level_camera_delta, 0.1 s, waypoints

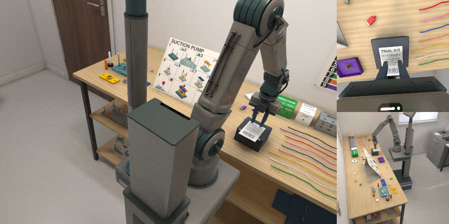R 426 630 769, 0 100 -1, 77 0 -64, 28. Base. Camera 751, 4 62 79, 100 -7 0

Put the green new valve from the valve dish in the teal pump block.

R500500500500500500500 B509500520
